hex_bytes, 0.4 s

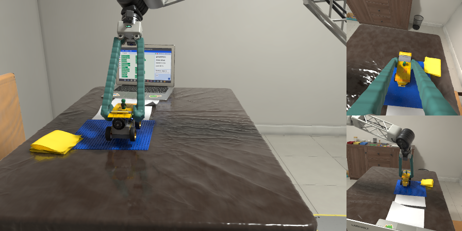R -151 276 839, -3 81 -59, -100 -1 3, 64. Camera 368, 0 32 95, 100 -1 0

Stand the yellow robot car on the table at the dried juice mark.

8193867D98008007FFC09
